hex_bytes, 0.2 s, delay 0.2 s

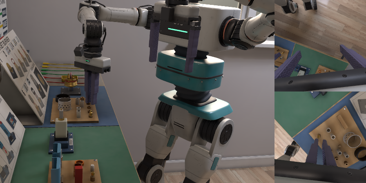R -139 400 1056, 0 100 0, -84 0 54, 14. L 112 199 881, 0 100 0, 69 0 -73, 128. Base. Camera 1323, 2 32 95, 100 -8 0

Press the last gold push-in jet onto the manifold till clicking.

800800800800800800E46800800800800800800000800800800
